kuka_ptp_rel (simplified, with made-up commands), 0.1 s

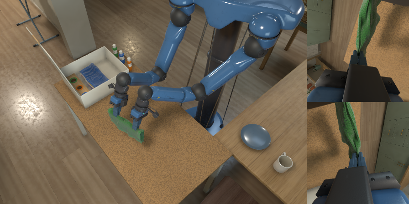R joints 7 24 106 2 -104 -94, 623 -269 276, 43 -1 -90, 90 -3 43, 7. L joints -37 40 76 -14 -95 -59, 626 -125 276, 43 -1 -90, -90 3 -43, 7. Torso joints 737. Base. Camera 1091 370 1408, -47 -37 -81, -60 80 -2

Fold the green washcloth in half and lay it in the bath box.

R: PTP_REL {A1 1.53, A2 -0.20, A3 0.18, A4 0.86, A5 0.52, A6 -1.64}
R: GRIP(4.6)
L: PTP_REL {A1 -1.22, A2 0.55, A3 -1.27, A4 -1.07, A5 0.92, A6 1.76}
L: GRIP(4.1)
